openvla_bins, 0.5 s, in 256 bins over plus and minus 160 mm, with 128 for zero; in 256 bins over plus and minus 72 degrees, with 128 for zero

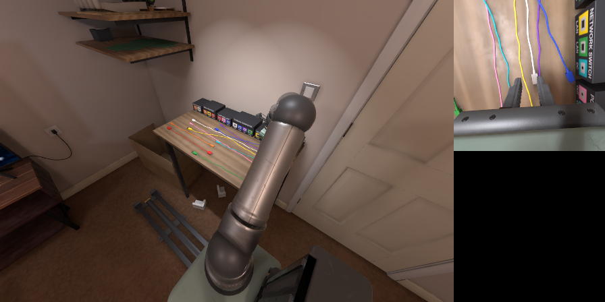R 211 -46 887, -13 62 77, 66 -53 54, 26. Base. Camera 684, 0 -71 -70

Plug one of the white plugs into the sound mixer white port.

128 128 128 128 128 128 59 145 128 128
